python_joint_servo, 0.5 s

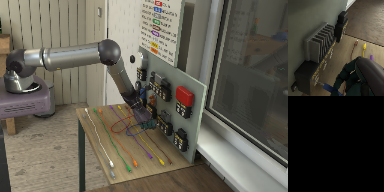R joints 31 78 43 88 64 -70 -7, 628 -131 38, 43 -5 -90, -9 -100 1, 0, tips 18 34 107, 19 54 109, 6 45 62, -10 43 56, -22 42 50. Torso joints 757. Base. Camera -78 -1161 742, 49 78 -39, 86 -50 7
arm.servo_j([0.543, 1.362, 0.754, 1.531, 1.124, -1.223, -0.127])
arm.gripper.move(0.000)
arm.move_thumb(0.018, 0.034, 0.107)
arm.move_index(0.019, 0.054, 0.109)
arm.move_middle(0.006, 0.045, 0.062)
arm.move_ring(-0.010, 0.043, 0.056)
arm.move_little(-0.022, 0.042, 0.050)
torso.move(0.757)
base.move(0.000, 0.000, 0.000)

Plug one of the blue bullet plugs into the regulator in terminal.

arm.servo_j([0.542, 1.353, 0.759, 1.523, 1.134, -1.222, -0.142])
arm.move_thumb(0.018, 0.037, 0.105)
arm.move_index(0.020, 0.047, 0.105)
arm.move_ring(-0.011, 0.044, 0.055)
arm.move_little(-0.021, 0.042, 0.050)
